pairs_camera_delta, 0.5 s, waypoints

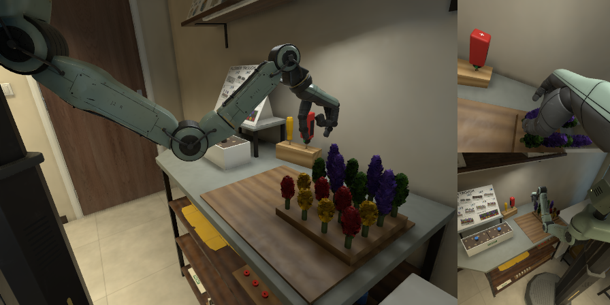R 281 -62 775, 6 93 35, 98 -12 15, 31, tips 19 21 148, 20 91 150, 8 52 89, -13 49 80. Base. Camera 446, -8 -93 -35

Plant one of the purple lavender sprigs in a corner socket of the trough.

position x=+39 y=+8 z=-44 rotation rx=-0.2 ry=-0.8 rz=-0.8 grip=-1 thumb thumb_x=-1 thumb_y=-1 thumb_z=+0 index index_x=+0 index_y=+0 index_z=+0 middle middle_x=+0 middle_y=+0 middle_z=+0 ring ring_x=+0 ring_y=+0 ring_z=+0 | base forward=+0 left=+0 turn_left=+0.0
